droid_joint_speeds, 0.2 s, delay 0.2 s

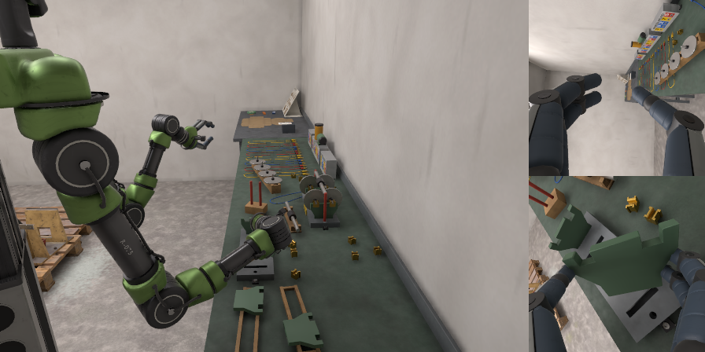R joints -8 11 92 73 -77 75, 611 22 982, 45 55 -70, 29 -83 -48, 101, tips 0 -58 146, 12 63 147, -12 58 147. L joints 25 15 132 0 -98 0, 603 462 1259, 91 42 -2, -2 -1 -100, 35, tips 0 27 145, 12 -26 147, -12 -25 146. Torso joints 679. Base. Camera 66 -910 1600, 47 81 -35, 86 -51 -2

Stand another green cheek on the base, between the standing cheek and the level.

[-0.21, 0.44, -1.08, 0.41, -0.30, -1.66, 0.31, 0.000, 0.000, 0.000, 0.000, 0.000, 0.000, 0.000, 0.000, 0.000, 0.00, 0.00, 0.00, 0.00, 0.00, 0.00, 0.72, 0.000, 0.000, 0.000, 0.000, 0.000, 0.000, 0.000, 0.000, 0.000, 0.000, 0.000, 0.000, 0.00]
